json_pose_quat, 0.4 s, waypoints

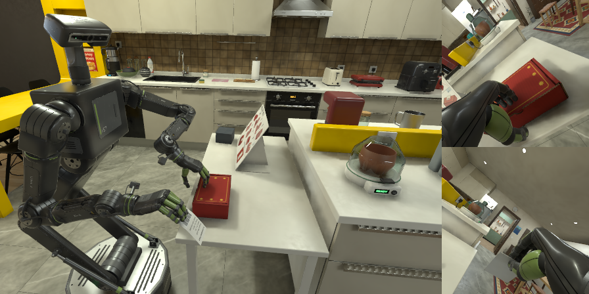R 447 -271 904, 81 0 -58, 58 0 81, 0, tips 15 39 123, 21 51 125, 4 52 124, -12 53 122, -27 50 109. L 430 8 817, 13 0 -99, -99 -1 -13, 55, tips 15 -11 125, 20 -82 125, 4 -81 125, -13 -83 122, -27 -85 109. Base. Camera 606 -810 1394, -8 90 -43, 99 10 2
{"right": {"position": [0.447, -0.271, 0.904], "rotation": [0.325, 0.629, 0.628, 0.322], "gripper": 0.000, "thumb": [0.015, 0.039, 0.123], "index": [0.021, 0.051, 0.125], "middle": [0.004, 0.052, 0.124], "ring": [-0.012, 0.053, 0.122], "little": [-0.027, 0.050, 0.109]}, "left": {"position": [0.430, 0.008, 0.817], "rotation": [0.047, -0.710, 0.701, -0.048], "gripper": 0.055, "thumb": [0.015, -0.011, 0.125], "index": [0.020, -0.082, 0.125], "middle": [0.004, -0.081, 0.125], "ring": [-0.013, -0.083, 0.122], "little": [-0.027, -0.085, 0.109]}, "base": [0.000, 0.000, 0.000]}

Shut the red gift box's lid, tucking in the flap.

{"right": {"position": [0.446, -0.271, 0.904], "thumb": [0.015, 0.042, 0.122], "index": [0.020, 0.048, 0.124], "middle": [0.004, 0.050, 0.123], "ring": [-0.012, 0.052, 0.122], "little": [-0.027, 0.049, 0.109]}, "left": {"position": [0.428, 0.008, 0.820], "rotation": [0.043, -0.709, 0.702, -0.046], "gripper": 0.048, "thumb": [0.015, -0.016, 0.125], "index": [0.021, -0.077, 0.125], "middle": [0.004, -0.076, 0.126], "ring": [-0.013, -0.078, 0.122], "little": [-0.027, -0.081, 0.109]}}
